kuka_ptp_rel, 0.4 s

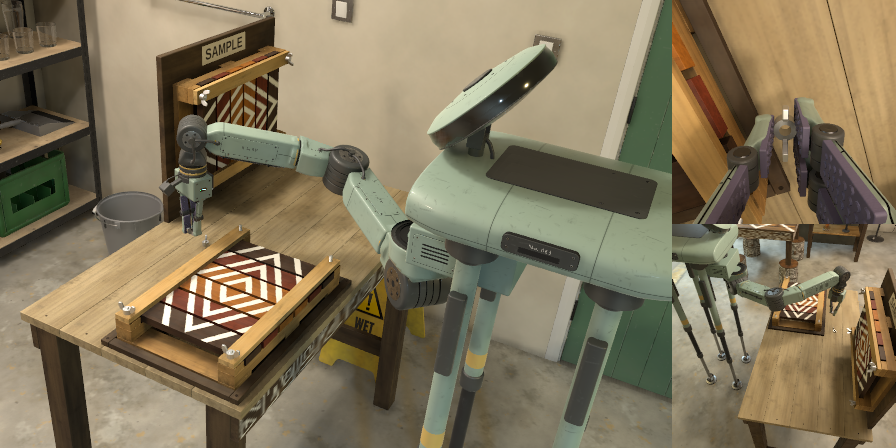R joints 43 103 -82 76 -80 100 -35, 818 -42 98, 1 0 -100, 94 -35 1, 14. Torso joints 590. Base. Camera -143 1200 1006, 37 -79 -49, -88 -46 7

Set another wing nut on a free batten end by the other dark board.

PTP_REL {A1 12.80, A2 3.60, A3 2.12, A4 11.52, A5 5.68, A6 -0.36, A7 40.69}
GRIP(6.5)
